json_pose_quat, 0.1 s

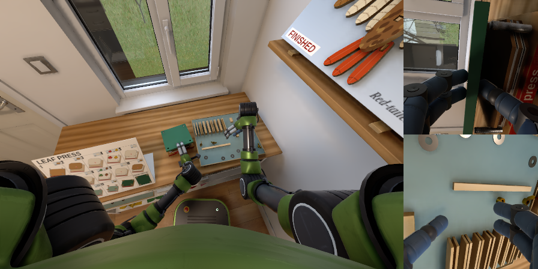R 534 -177 882, -12 42 -90, -39 81 43, 53, tips 0 -36 146, 12 35 147, -12 35 147. L 464 133 873, 91 39 -11, -10 -5 -99, 10, tips 0 16 146, 12 -11 146, -12 -11 147. Base. Head 1 59. Camera 101 0 1598, 52 0 -85, 1 -100 0
{"right": {"position": [0.534, -0.177, 0.882], "rotation": [0.015, 0.211, -0.952, -0.223], "gripper": 0.053, "thumb": [0.000, -0.036, 0.146], "index": [0.012, 0.035, 0.147], "middle": [-0.012, 0.035, 0.147]}, "left": {"position": [0.464, 0.133, 0.873], "rotation": [0.556, -0.623, 0.409, -0.368], "gripper": 0.010, "thumb": [0.000, 0.016, 0.146], "index": [0.012, -0.011, 0.146], "middle": [-0.012, -0.011, 0.147]}, "base": [0.000, 0.000, 0.000], "head": [0.009, 1.022]}

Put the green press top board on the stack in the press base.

{"right": {"thumb": [0.000, -0.035, 0.146]}, "left": {"position": [0.459, 0.131, 0.871], "rotation": [0.535, -0.642, 0.421, -0.354], "gripper": 0.015, "thumb": [0.000, 0.017, 0.146], "index": [0.012, -0.015, 0.146], "middle": [-0.012, -0.015, 0.147]}}
